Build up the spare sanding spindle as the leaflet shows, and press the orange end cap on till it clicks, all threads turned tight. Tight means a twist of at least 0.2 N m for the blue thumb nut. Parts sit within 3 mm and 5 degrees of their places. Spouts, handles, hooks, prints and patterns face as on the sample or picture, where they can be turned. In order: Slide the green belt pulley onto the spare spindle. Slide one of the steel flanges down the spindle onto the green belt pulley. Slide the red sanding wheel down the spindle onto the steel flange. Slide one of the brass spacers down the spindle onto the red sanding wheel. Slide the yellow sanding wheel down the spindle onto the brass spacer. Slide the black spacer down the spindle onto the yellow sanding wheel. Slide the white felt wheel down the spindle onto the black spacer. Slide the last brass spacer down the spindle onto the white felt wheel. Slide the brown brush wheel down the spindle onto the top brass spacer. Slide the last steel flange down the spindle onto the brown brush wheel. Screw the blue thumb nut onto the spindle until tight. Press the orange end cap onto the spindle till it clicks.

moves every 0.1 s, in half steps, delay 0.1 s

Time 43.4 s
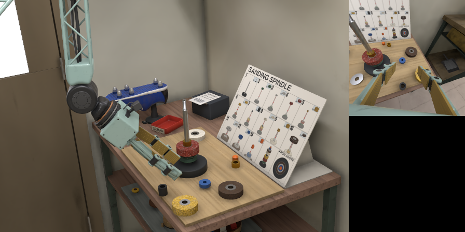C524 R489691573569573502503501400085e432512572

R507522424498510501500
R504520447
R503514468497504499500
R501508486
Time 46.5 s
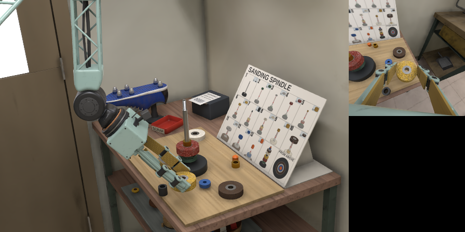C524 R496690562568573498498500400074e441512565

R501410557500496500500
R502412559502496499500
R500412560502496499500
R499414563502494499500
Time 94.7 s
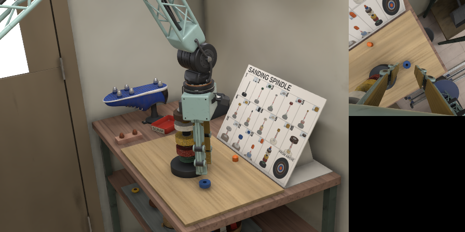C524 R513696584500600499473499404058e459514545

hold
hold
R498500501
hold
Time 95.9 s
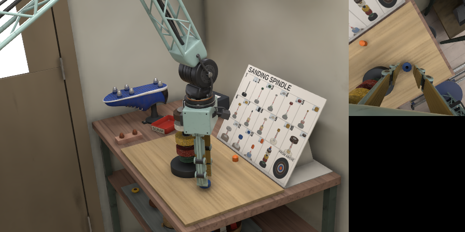C524 R513707584500600500473500404050e463521548

R499518498
hold
R500498500
R500500500500500500482
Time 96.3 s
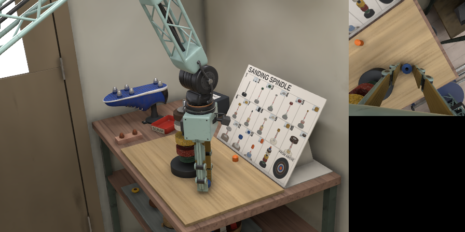C524 R513711584500600500473500404050e465524549

hold
hold
hold
hold
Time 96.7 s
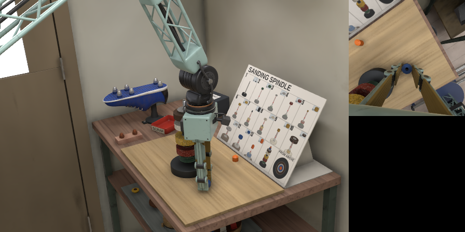C524 R513711584500600500473500404037e465524549

hold
hold
R500500500500500500494
hold
hold
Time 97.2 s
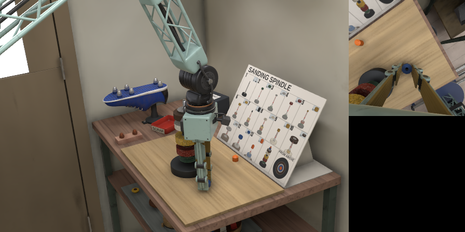C524 R513711584500600500473500404036e465524549

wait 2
R500484500
R500464500
R498436501
R496418505501496502500
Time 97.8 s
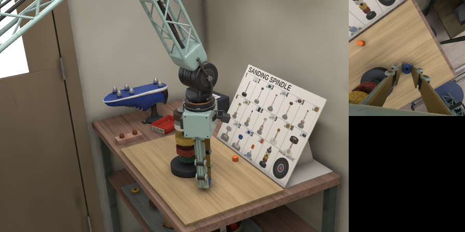C524 R513707584500600500473500404036e463521548

R492404507499494503500
R489400509498494501500
R486398512498494501500
R486398515499492503500
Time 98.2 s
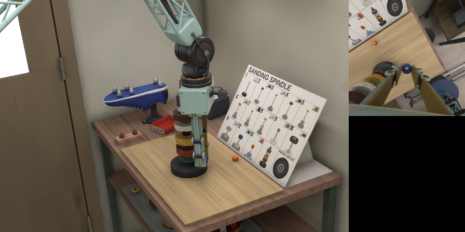C524 R511687585501600501476501403036e455507543

R483400519499492503500
R481402523499492503500
R478404531498492501500
R481408539498492501500
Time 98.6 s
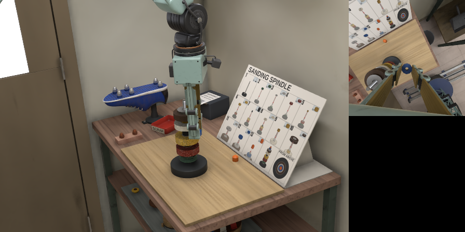C524 R508665589501600501482501402036e445493539

R482418552499494503500
R482430566499494503500
R485454578499494503500
R489478580501494502500
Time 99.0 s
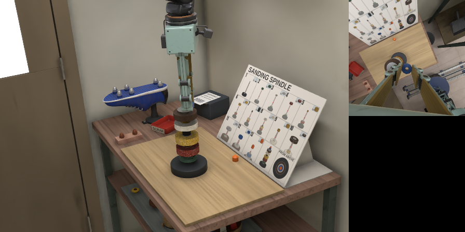C524 R504647600501600500487500401036e435486540

R495502563
R498510540
R499510519
hold
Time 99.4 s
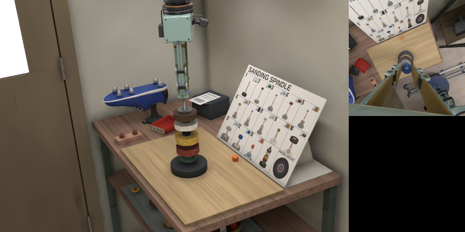C524 R502645613500600499490499401036e434490547

hold
hold
hold
R500502500
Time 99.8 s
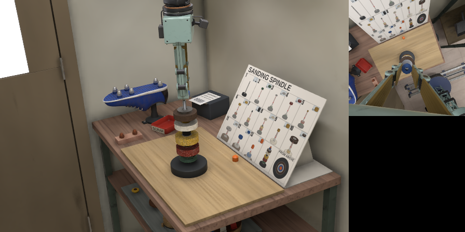C524 R502645614500600501490501401036e434490547

R500508500
R500510500500498500500
R500512500
R500510500
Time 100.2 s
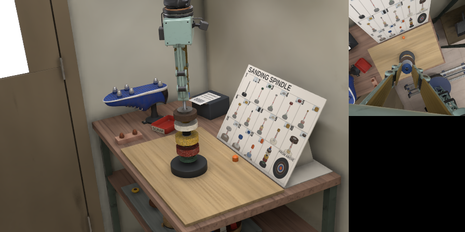C524 R502647614500600500490500400036e434491548

R500512500
R500512500
R500512500
R500512500
